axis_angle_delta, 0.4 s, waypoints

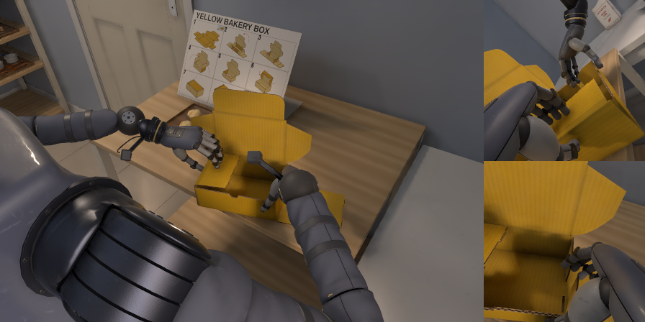R 517 -103 840, -2 46 -89, 100 7 2, 78, tips 15 1 124, 22 91 126, 3 97 125, -12 88 121, -28 90 109. L 502 87 857, 28 -43 -86, -25 83 -49, 39, tips 16 -23 123, 21 -76 125, 4 -77 125, -12 -76 122, -28 -77 109. Base. Camera -24 -417 1500, 60 45 -66, 56 -82 -5

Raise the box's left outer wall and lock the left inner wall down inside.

right position: 0.0 0.0 0.0; rotation: 0.82 0.57 0.08 0.1; gripper: 7.7; thumb: 0.1 0.1 0.0; index: -0.1 0.1 0.0; middle: 0.1 -0.2 0.0; ring: 0.0 0.1 0.0; little: 0.0 0.0 0.0
left position: 0.3 -0.2 -0.7; rotation: 0.96 0.28 0.00 7.2; gripper: 0.7; thumb: 0.1 -1.9 -0.4; index: -0.1 1.5 -0.2; middle: 0.0 1.0 -0.1; ring: 0.0 0.8 0.0; little: 0.0 0.8 0.0
